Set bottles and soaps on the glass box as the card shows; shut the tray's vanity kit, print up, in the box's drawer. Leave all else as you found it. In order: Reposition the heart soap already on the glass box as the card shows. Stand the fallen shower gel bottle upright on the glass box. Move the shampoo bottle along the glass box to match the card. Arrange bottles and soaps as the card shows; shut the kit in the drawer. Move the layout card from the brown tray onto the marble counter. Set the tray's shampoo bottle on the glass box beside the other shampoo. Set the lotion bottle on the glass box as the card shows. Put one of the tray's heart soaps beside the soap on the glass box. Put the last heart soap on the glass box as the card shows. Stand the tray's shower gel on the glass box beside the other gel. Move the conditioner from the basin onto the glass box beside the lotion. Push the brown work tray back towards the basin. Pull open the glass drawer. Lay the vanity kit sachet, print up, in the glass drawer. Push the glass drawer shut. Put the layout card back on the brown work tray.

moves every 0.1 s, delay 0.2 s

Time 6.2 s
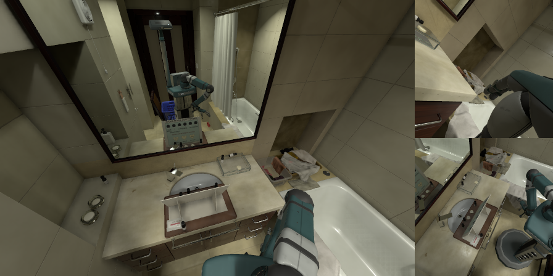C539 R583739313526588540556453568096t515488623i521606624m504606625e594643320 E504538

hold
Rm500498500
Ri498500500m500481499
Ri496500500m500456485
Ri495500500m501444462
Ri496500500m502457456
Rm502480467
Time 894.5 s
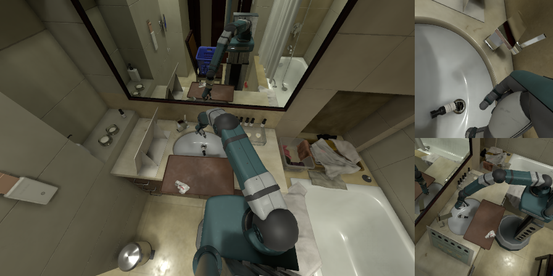C555 R491718406536592486434536566021t515521624i515572626m507544574e517602333 E508555

R501502499502483495500
R501502499503483495500
R501502499503483495500
R501502500502484495500
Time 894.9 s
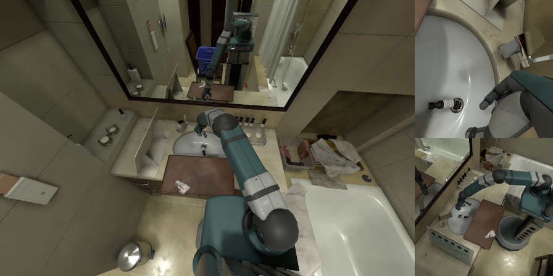C555 R491718406544590500422539550021t515521624i515572626m507544574e516602332 E508555

R501502500502484495500
R501502499503483495500
R502502499503483495500
R502502499503484495500
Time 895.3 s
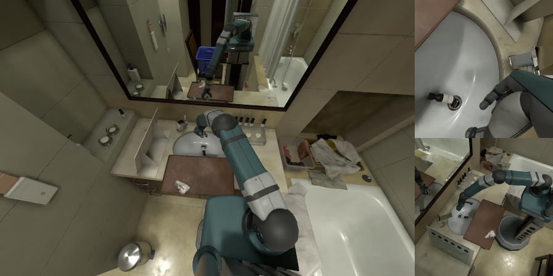C555 R492719406549587512416542534021t515521624i515572626m507544574e515601332 E508555

R502503499503484495500
R502503499502483495500
R501503500502484495500
R501506499502485495500
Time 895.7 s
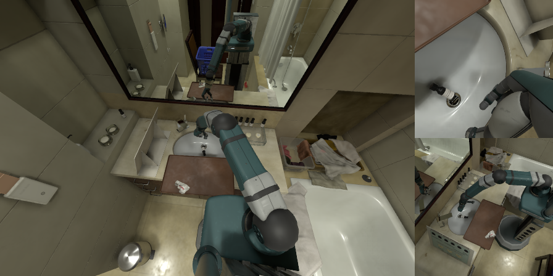C555 R492720406550582528413548514021t515521624i515572626m507544574e515601332 E508555

R499513499502488496500
R497521499502491498500
R496525500501495499500
R496525501500497499500
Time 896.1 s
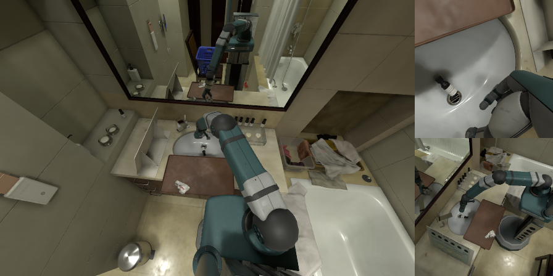C555 R492724407548578540415553498021t515521624i515572626m507544574e514605332 E508555

R496522500
R496518500
R497510500
R499504500
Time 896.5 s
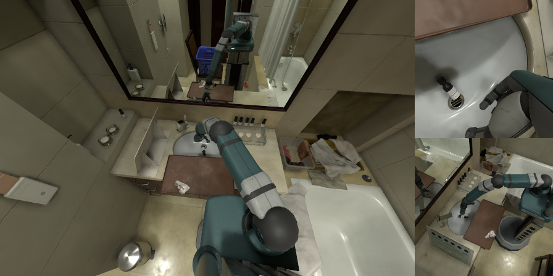C555 R491734407547577542416554495021t515521624i515572626m507544574e513614332 E508555

hold
hold
hold
R500504500e500503500
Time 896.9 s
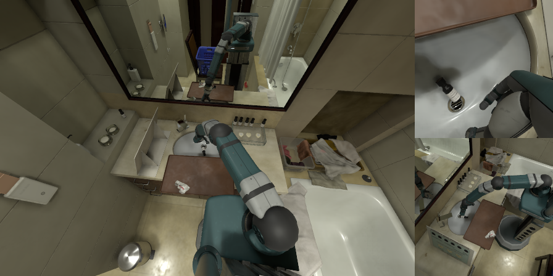C555 R490736407547577542416554495021t515521624i515572626m507544574e513616332 E508555

R500510500e500509500
R500517500e500516500
R500523500e500522500
R500528500e500527500
R500526500e500526500
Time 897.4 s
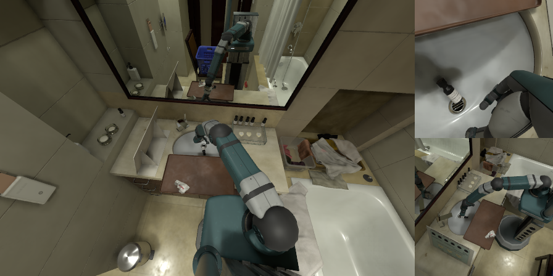C555 R490736407547577542416554495021t515521624i515572626m507544574e513618332 E508555

R500522500e500522500
R500520500e500520500
R500520500e500520500
R500520500e500519500
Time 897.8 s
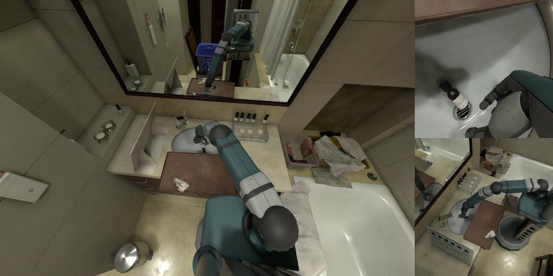C555 R490738407547577542416554495021t515521624i515572626m507544574e513618332 E508555

R500520500e500520500
R500520500e500520500
R500520500e500520500
R500519500e500519500
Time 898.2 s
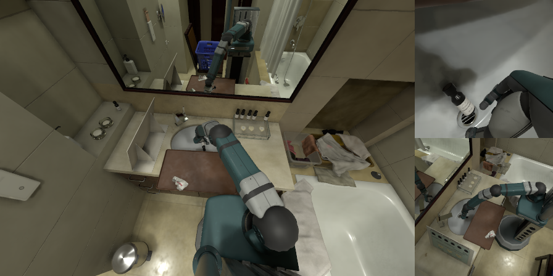C555 R490738407547577542416554495021t515521624i515572626m507544574e513618332 E508555

R500515500e500514501
R500508500e500508501
hold
hold
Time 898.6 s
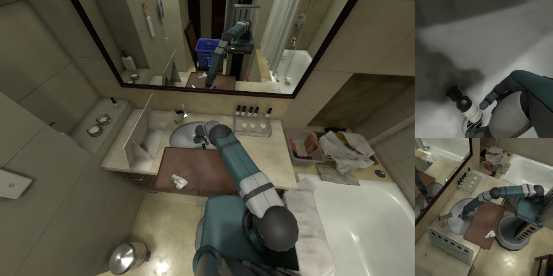C556 R490737407547577542416554495021t515521624i515572626m507544574e513616332 E508555

hold
hold
hold
R500502500
R498504500
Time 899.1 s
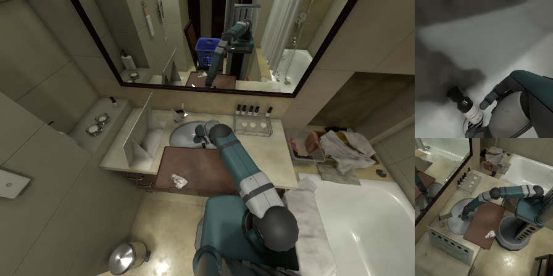C555 R490737407547577542416554495021t515521624i515572626m507544574e513616332 E508555

R497505500500499500500
R497504500
R498505500
R498506500
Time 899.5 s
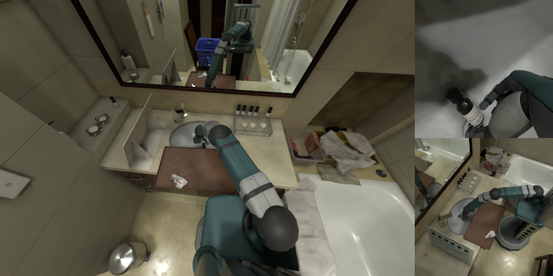C555 R489738407547577543416554495021t515521624i515572626m507544574e512618332 E508555

R498506500
R499505500
R500506500
R500506500
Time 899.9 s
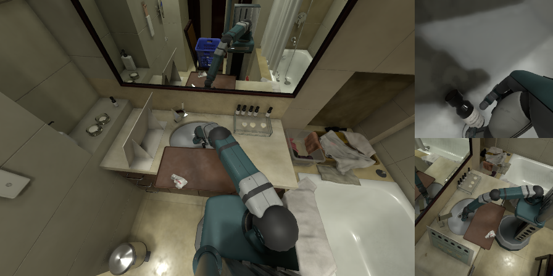C555 R488740407547577543416554495021t515521624i515572626m507544574e512621332 E508555

R500506500
R500506500
R500506500
R500505500
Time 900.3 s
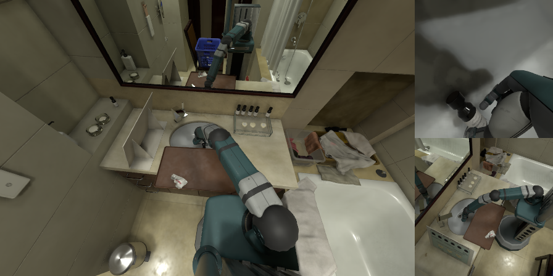C555 R488743407547577543416554495021t515521624i515572626m507544574e512624332 E508555

R500504500
R500504500i500501500
R500500500i500502500
R501499500i500504500
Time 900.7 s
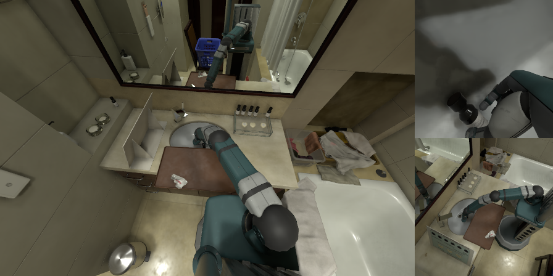C555 R488745407547577543416554495020t515521624i515569625m507544574e512626332 E508555

hold
Ri500503500
hold
Ri500503501
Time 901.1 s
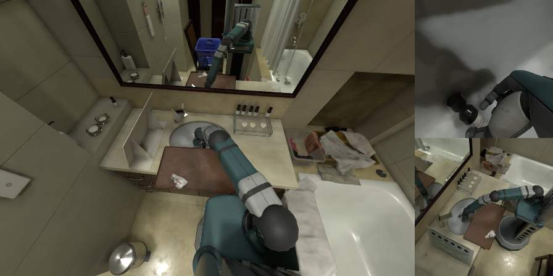C555 R488744407547577543416554495021t515521624i515571625m507544574e512625332 E508555

Rt500505500i500498501
Ri500497500
R501501500t500505500i500495500
Rt500505500i500494500
Rt500504500
Rt500504500i500495500
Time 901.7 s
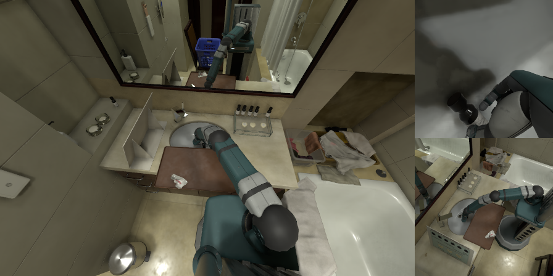C555 R488745407547577543416554495014t515526624i516568625m507544574e512626331 E508555

Rt500501499i500498499
Rt500505498i500494498m500500499
Rt501508498i501492498m500500497
R500501500t501506499i501494499
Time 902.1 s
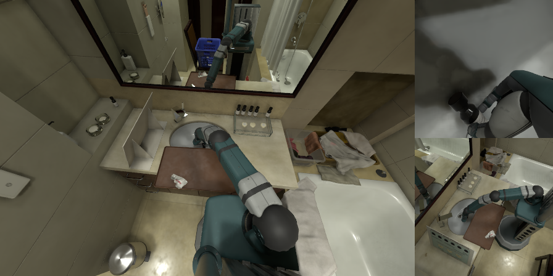C555 R488745407547577543416554495010t515528624i515564625m507544574e512626332 E508555

R500502500m500500497
Rm500500497
R500503499t500506499m500500497
Ri500497499m500500497
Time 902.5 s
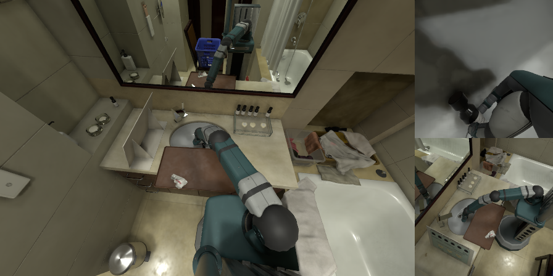C555 R488745407547577543416554495009t515528624i516562625m507544570e512626332 E508555

R501503500t501507498
R501503500
hold
hold
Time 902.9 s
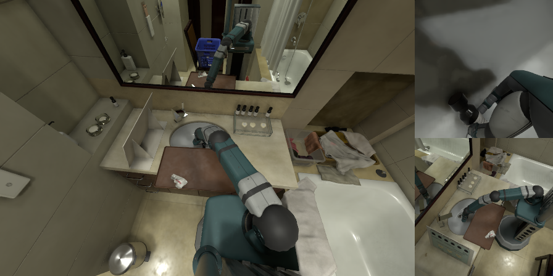C555 R488745407547577543416554495009t515528624i515562625m507544567e512626332 E508555

hold
hold
R501500499
R501497499
R502494500
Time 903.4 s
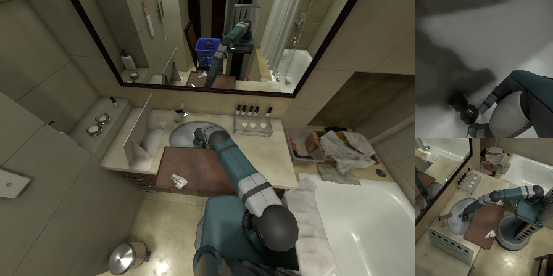C555 R488745407547577543416554495009t515529624i515562625m507544567e512626332 E508555

R502490500
R502487499t500503500i500496499
R503485499t500502500i501496499m500501499
R503484500t500503500i501496499m500501498
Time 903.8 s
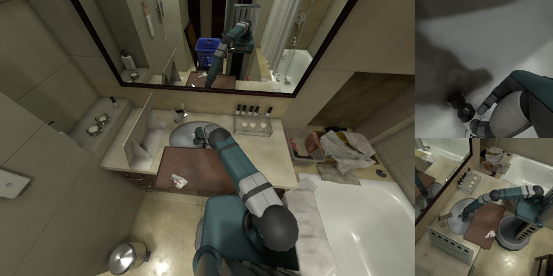C555 R489741407547577543416554495002t516535623i516560624m507544567e512621332 E508555

R502488500t500500502i500500502m499500508
Rt499500502i499501502
R501499500t499501501i499500501
Rt499504500i500495500
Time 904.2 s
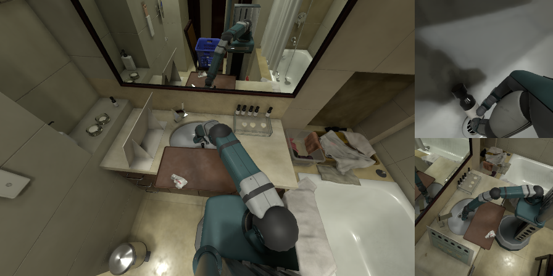C555 R490736407547577543416554495001t516535624i516558626m506543572e513616332 E508555

R500500500t500506500i501495500
Ri501495500
Rt500492500i499504500
R500499500500503501500t500479500i498522500
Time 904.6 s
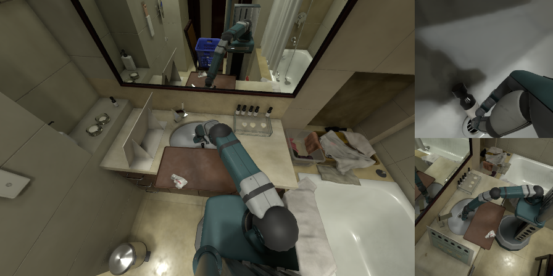C555 R490736407547577543416554495000t515540625i516554626m506544575e513616332 E508555

R500498500500506502500t500470500i499529500
R500497500500509504500i499525500
R499496501500512505500i500514499
R499495501500514506500
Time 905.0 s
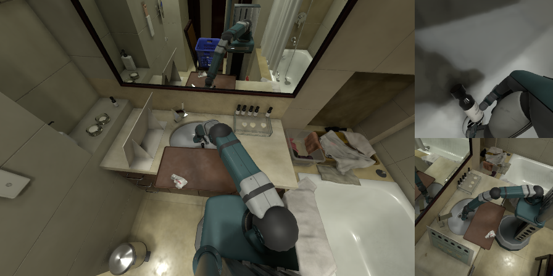C555 R490736406548579538414551503035t515512625i515581626m506544575e513615332 E508555

R500495501500515506500
R500495501500515506500
R500495501499515506500
R500495500499516507500
